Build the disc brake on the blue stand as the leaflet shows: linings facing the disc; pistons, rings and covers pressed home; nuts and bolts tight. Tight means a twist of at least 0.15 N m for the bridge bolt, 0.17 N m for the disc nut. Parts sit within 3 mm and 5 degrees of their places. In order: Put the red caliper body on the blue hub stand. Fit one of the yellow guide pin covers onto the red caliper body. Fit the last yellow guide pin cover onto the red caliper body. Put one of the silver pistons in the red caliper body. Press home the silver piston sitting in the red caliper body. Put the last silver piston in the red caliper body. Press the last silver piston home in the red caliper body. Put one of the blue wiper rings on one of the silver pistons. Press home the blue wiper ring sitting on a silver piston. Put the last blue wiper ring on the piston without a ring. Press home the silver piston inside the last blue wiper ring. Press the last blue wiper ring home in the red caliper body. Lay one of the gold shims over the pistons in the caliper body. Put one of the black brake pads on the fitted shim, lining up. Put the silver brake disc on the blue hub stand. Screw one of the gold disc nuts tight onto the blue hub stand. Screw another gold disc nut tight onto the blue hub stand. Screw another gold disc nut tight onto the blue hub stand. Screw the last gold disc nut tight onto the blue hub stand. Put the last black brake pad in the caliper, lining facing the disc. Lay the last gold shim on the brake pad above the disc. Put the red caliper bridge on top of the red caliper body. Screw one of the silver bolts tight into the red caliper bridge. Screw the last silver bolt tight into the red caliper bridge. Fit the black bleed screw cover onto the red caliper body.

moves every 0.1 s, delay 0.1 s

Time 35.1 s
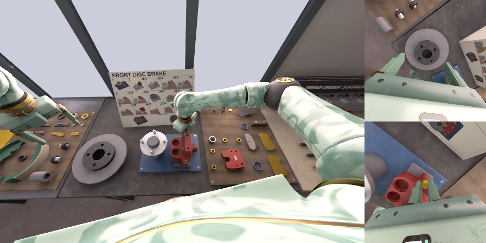C554 R504637329500600501563499578017e574563317 L391598307500600500569500572100e367529240 E488554

hold
hold
hold
R500499499
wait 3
R501500499500500500511
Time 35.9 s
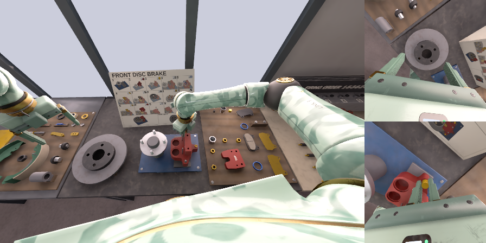C554 R504637329500600502563499578017e574564317 L391598307500600500569500572100e367529240 E488554

hold
hold
hold
R500491500
R500476500
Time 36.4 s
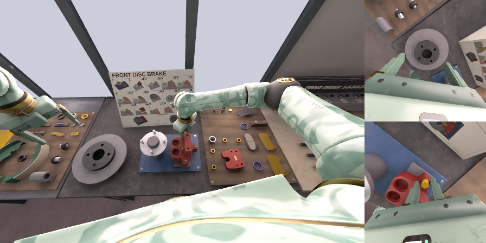C554 R504637329500600502563499578028e574564317 L391598307499600500569500572100e367529240 E488554

R500464500
R501459500
R509465505499500500504
R522477514
R534493523
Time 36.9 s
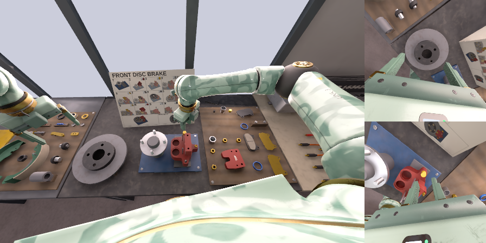C554 R505621330499600501563499578032e577553319 L391598307500600500569500572100e367529240 E488554

R543506529
R547514531
R548516532
R548516532
R549515532
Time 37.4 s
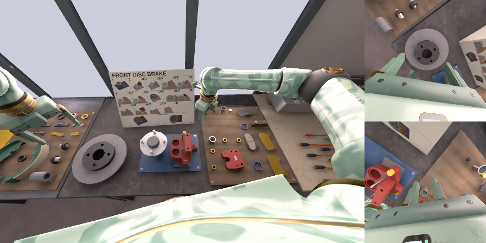C554 R530624346499600500563500578032e592554314 L391598307500600500569500572100e367529240 E488554

R548515532
R548516532
R548516532
R548516532
R547515533
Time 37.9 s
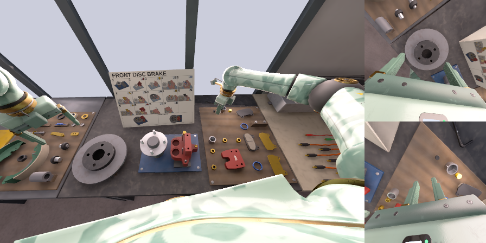C554 R556633363499600500563501578032e600558309 L391598307500600500569500572100e367529240 E488554

R548516533
R541517529
R530518521
R517515512
R506508505
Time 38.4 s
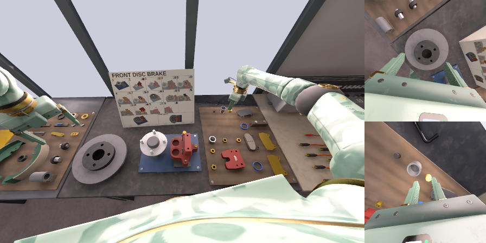C554 R576641376499600499562501578032e595563310 L391598307499600500569500572100e367529240 E488554

hold
R499499500
R499499500500500500500
hold
hold
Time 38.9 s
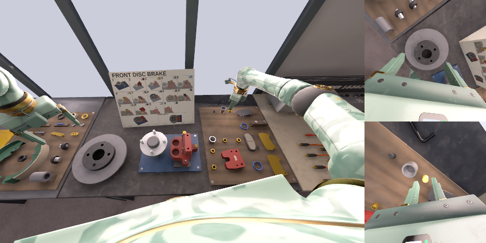C554 R577643377500600500562500578032e593564310 L391598307499600500569500572100e367529240 E488554

hold
R500500500
hold
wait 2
R501507499
R502514499
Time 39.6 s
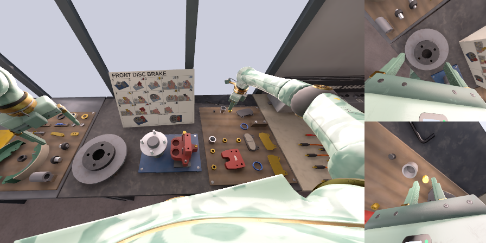C554 R577643378500600500562500578032e593564310 L391598307499600500569500572100e367529240 E488554

R501517499500501499500
R501515500
R500510500
R500504499
hold
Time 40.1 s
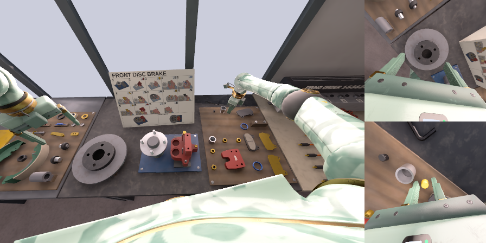C554 R578650377500600500563500578032e589568311 L391598307499600500569500572100e367529240 E488554

hold
R500500500
R500500500500500500468
hold
hold
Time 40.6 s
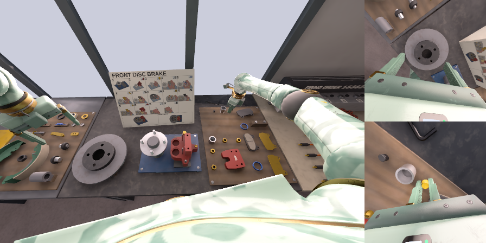C554 R578651377500600500563500578017e589569311 L391598307499600500569500572100e367529240 E488554

hold
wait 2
R493488491500501500500
R484478481500502500500
R474476467500504500500e534481489
R465480457499506500500
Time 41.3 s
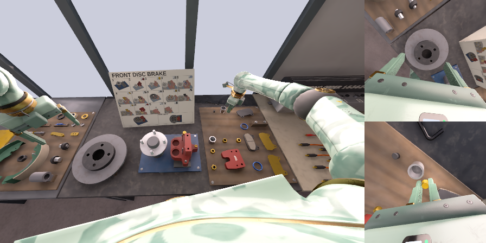C554 R573645373501600501565499576017e595566309 L391598307500600500569500572100e367529240 E488554

R461482452499507501500
R461482452499507501500
R461482452498507500500
R460482453498507500500
R460482453499507500500
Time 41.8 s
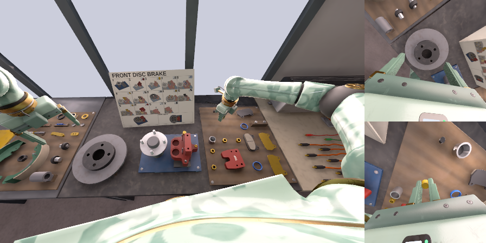C554 R555637351500600501573499568017e606559304 L391598307500600500569500572100e367529240 E488554

R460482453499507500500
R461482453499507500500
R460482453499507500500
R460482453499507500500
R460482453499507500500
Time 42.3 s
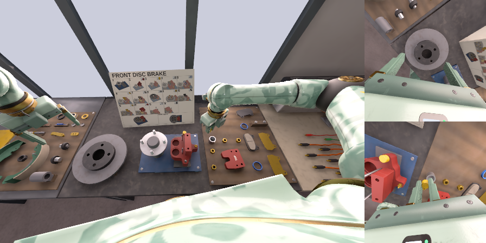C554 R531626325500600501582500558017e602556308 L391598307499600500569500572100e367529240 E488554

R461482454499506500500
R461482454499506500500
R461483454499507499500
R463488456499507500500
R473506468500505500500
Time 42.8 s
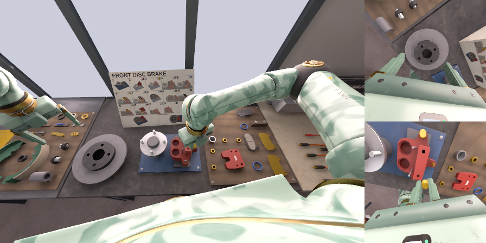C554 R512618303501600500588499548017e582552318 L391598307499600500569500572100e367529240 E488554

R485525481
R494535492
R499534498
R500521500
hold
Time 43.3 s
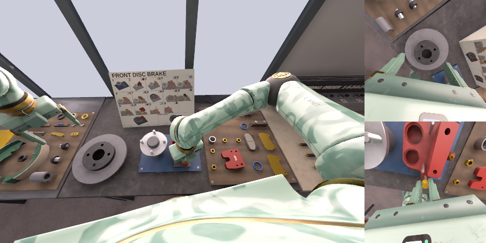C554 R504631294501600500590499544017e571560318 L391598307499600500569500572100e367529240 E488554

hold
hold
R500500500
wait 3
R500504500500501500500
R500509501
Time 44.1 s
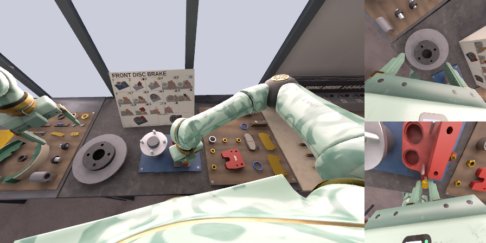C554 R504632294501600500590499544017e571562318 L391598307500600500569500572100e367529240 E488554

R500510501501500500500
R501508500
R501508499
R500508500
R500508500
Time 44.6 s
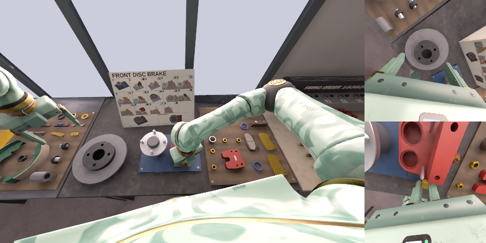C554 R504637294501600501590499544017e571565317 L391598307499600500569500572100e367529240 E488554

R500508500
R500510500
R500512500
R500512500
R500512500
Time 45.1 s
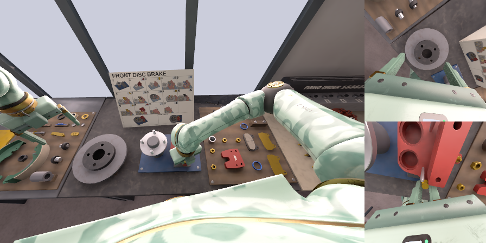C554 R504639295501600501590499544017e571567317 L391598308499600500569500572100e367529241 E488554

hold
hold
R500504500
R500499500
R500498500
hold
